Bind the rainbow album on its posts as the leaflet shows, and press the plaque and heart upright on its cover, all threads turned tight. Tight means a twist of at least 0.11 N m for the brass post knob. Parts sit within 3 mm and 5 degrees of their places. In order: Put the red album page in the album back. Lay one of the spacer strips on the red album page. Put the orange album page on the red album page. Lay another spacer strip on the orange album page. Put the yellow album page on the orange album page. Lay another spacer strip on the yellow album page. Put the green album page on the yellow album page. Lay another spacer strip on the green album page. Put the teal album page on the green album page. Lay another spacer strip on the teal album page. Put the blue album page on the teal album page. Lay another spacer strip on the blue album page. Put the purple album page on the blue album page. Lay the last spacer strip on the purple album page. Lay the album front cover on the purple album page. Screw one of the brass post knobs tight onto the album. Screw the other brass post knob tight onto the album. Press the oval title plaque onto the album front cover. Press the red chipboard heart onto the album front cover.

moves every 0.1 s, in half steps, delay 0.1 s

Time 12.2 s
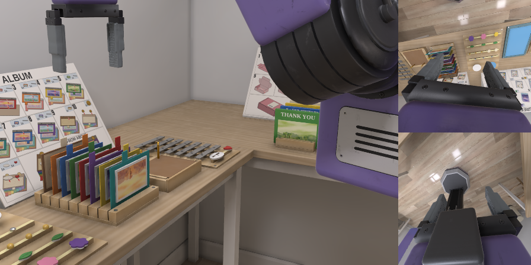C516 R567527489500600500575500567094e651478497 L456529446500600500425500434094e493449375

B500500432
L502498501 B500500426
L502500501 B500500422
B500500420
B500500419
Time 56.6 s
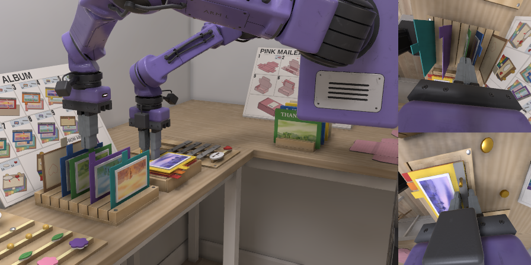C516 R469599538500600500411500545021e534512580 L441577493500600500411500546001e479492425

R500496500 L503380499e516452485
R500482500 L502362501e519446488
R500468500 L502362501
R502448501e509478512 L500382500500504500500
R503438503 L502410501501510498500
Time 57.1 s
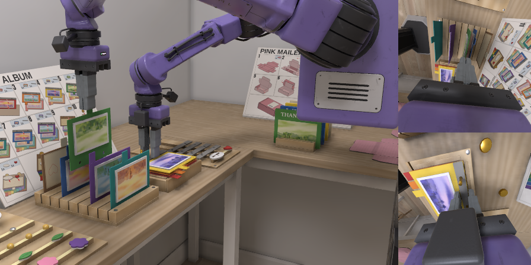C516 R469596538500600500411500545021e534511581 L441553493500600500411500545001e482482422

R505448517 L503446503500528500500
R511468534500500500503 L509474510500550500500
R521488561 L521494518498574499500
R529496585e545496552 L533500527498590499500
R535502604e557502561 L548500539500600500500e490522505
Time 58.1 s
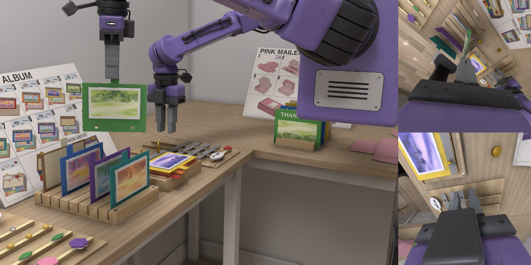C516 R478589567500600500411500545024e552507599 L454541504492600503494497600001e482483422

R531540592 L561494554502598560500
R525534571 L562494557496596564500e498504506
R516524544 L563498555488594568500e498504523
R507510522 L563504555480590572500e498502540
R501504509 L563518555473584575500e501498562
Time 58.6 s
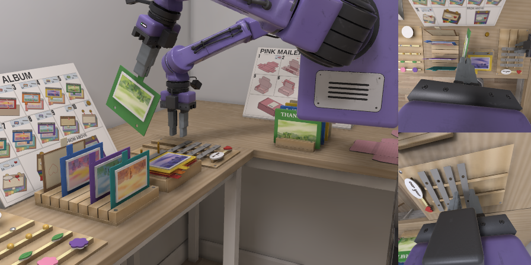C516 R485597586500600500411500545024e561511604 L468541516458588520563513576001e481484421

L564536553467580579500
L563560548462572582500
L561578543457566584500e518510621
L555594531454558585500e529524638
L551602518454548585500e542540649
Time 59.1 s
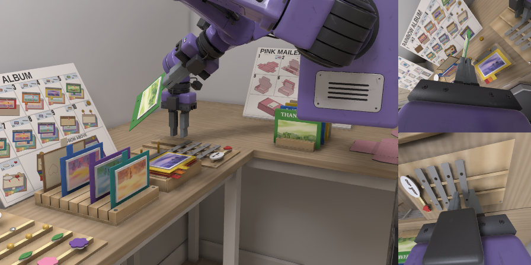C516 R485598587500600500411500545024e561511604 L482550527428560535569569522001e483483440

L544604503467532579500e552560649
L538604495482520572500e542604624
L531600490501510562500e527650584
L527598489513504552500e510686536
L521588489518502538500e510670508
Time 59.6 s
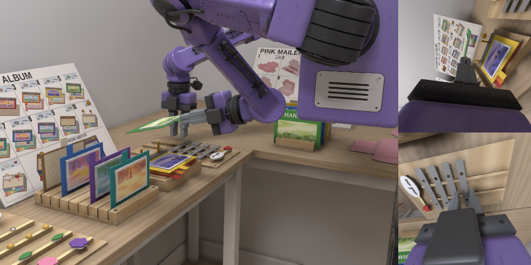C516 R485598587500600500411500545024e561511604 L491572528413521544520598491001e491501469

L516576491514502526500e512638491
L508554495e509590486
L503538497502500505500e507556488
L501520498e503524492
L498510499500500500500e503508499
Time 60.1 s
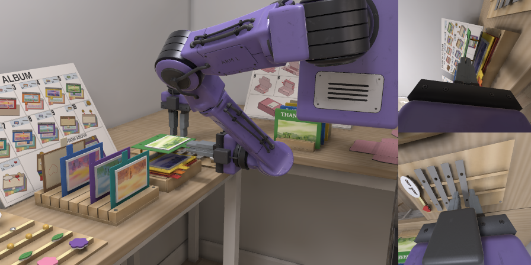C516 R485598587500600500411500545024e561511604 L494588527411500546500600500001e493529468

L498502499
hold
hold
R501504498 L501500498
R501510498 L501502496
R501522498 L501506496
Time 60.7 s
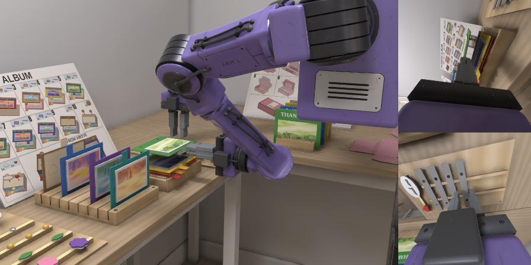C516 R485598587500600500411500545024e561511604 L494589527411500546500600500001e494530468

R501532498 L501510498
R500538500e493522495 L500514500
R500538500e493522495 L500516500
R500528500e497516497 L500522500
R500516500e497508497 L500526500e508520501
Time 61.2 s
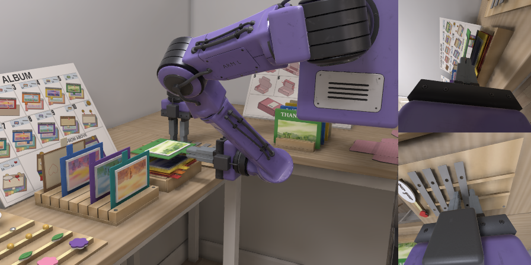C516 R485604587500600500411500545024e559514604 L494591527411500546500600500001e494531468

Re498504499 L500528500e508526496
R500502500500500500476 L501532498e506528494
L501526498
L501518498497500497511
hold
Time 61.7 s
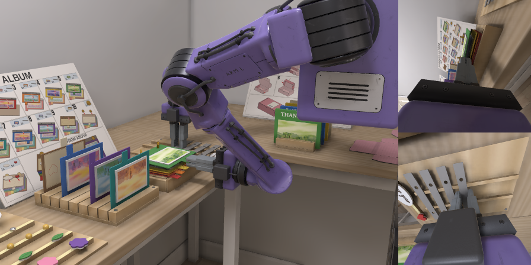C516 R485607587500600500411500545017e559515603 L494597527411499546499600501001e496536468

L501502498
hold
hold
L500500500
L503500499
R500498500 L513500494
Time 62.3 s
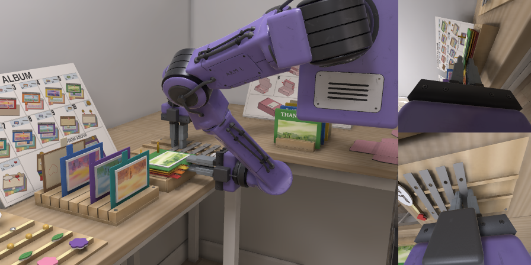C516 R485607587500600500411500545017e559515603 L494598526411500546500600500012e496536468

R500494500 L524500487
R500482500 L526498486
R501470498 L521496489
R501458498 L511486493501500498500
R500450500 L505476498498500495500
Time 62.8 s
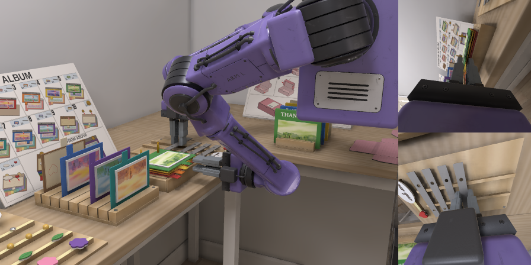C516 R485603587500600500411500545017e560514604 L498597524411501546500600500012e496539466

R500444500 L500460500493500485500
R500442500e511480506 L500450500487500472503e468420501
R501444498 L498440495485498458500e460392494
R499448496 L494438487489496449500e454380475
R496458488 L485436476504488437500e448390443
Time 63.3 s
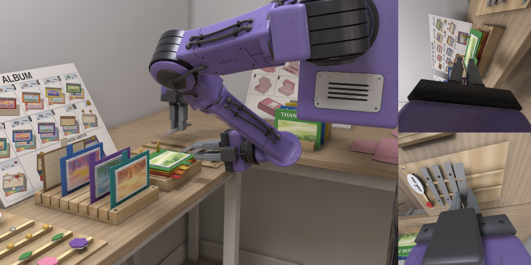C516 R485591587500600500411500545017e562509605 L498588524413520545519598493015e491527465

R492470476 L477436464522478427500e442404407
R485484458 L463434448540464419500e441422364
R482492444 L453434436550452414500e451442336
R477498430 L446438427550440414500e464456317
R474500418500502500500 L443444422548432415500e486472316
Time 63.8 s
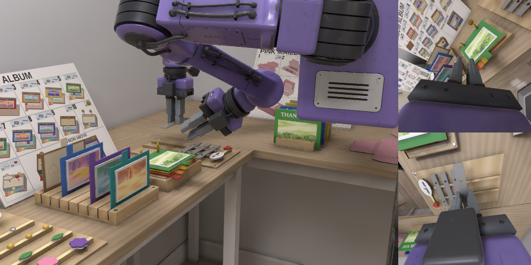C516 R483586580500600500411500545017e560506604 L492574514428558537568570522015e479507443

R471500411 L444458420542424419500e502484330
R469500408 L444474420535420421500e517494349
R469500408 L444490420530414424500e525500373
R469500408 L444500420522408427500e527500397
R469500408 L445504418514404431500e527496420
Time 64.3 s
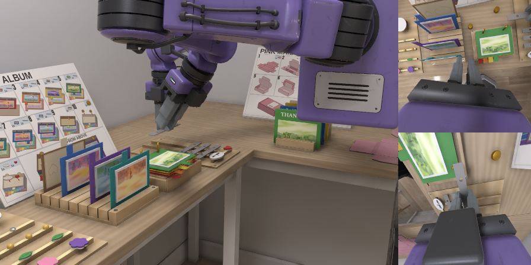C516 R476586560500600500411500546017e549505596 L480567497455586523563512577015e479503408

R471502411 L446506419507402434500e524492441
R474504420 L449504422501400439500e518490462
R478508432 L453502430494396445500e511490476
R483510447 L458500445493396455500
R486514461 L463502461493396468500
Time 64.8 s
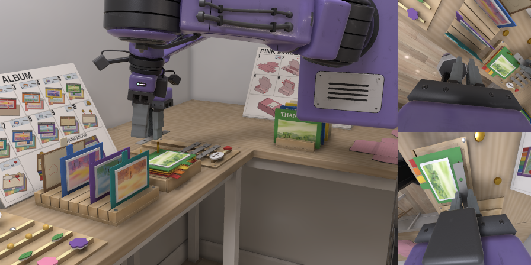C516 R470587542500600500411500546017e538506586 L468567480490599505492494600015e484502395

R492512476 L470500478495396483500
R498508489 L475500493496398492500e497480514
R499504496 L483498500499404497500e498484512
L486500503498414499500e497486514
L492500504500436500500e499488508
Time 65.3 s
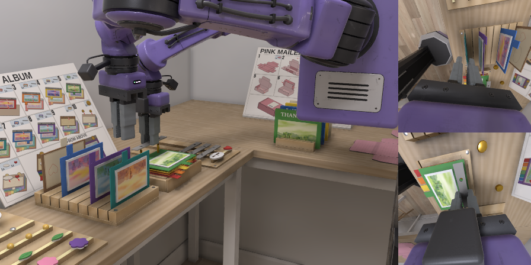C516 R469589538500600500411500546017e535507582 L462567476500600500425500566015e484498396

L495500502500460500500
L497500501500480500500
hold
hold
hold
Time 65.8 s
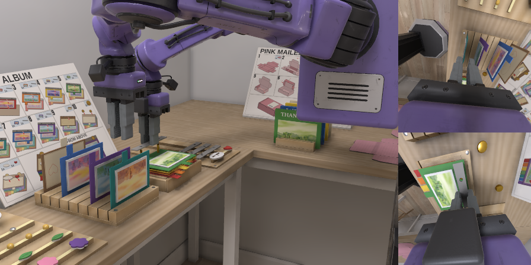C516 R469589538500600500411500546017e535507582 L461568477500600500411500545015e483496397

R501500503 L502512501
R501502503 L502526501
R501506503 L502544501
R500510500 L500554500
R500514500 L500548500e494522504
R500516500 L500534500499500502485e496522499
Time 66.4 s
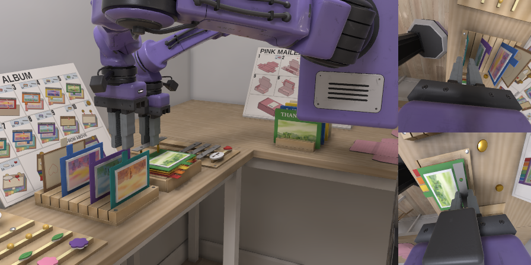C516 R469590538500600500411500546017e535508582 L462574477500600500411501546015e483498398

R500522500 L500516500e498512499
R500528500
R500530500 L500504500500500500500
R500528500502500501510
R500520500502500501504
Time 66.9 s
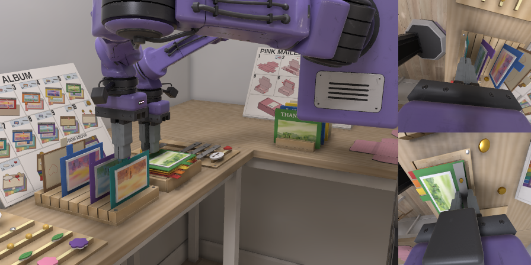C516 R469595538500600500411500546017e534510581 L461578477499600500411500546001e482501399

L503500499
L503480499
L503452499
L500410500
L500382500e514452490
